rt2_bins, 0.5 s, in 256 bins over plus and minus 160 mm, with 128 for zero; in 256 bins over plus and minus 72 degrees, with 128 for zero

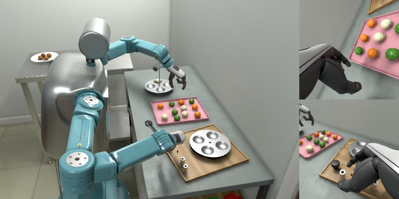R 408 -277 80, -16 59 -79, 97 26 -1, 26, tips 15 18 124, 15 76 126, 6 43 75. L 563 171 76, 5 9 -99, -87 50 0, 31, tips 15 -15 124, 15 -79 125, 7 -44 74. Base. Camera 211 -1045 793, 13 83 -54, 99 -16 -2

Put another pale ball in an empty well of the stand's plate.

0 128 128 128 128 128 128 186 128 128 128 128 128 128 128 128 128 122 38 124 133 125 128 173 128 128 128 128 128 128 128 128 128 128 128 128
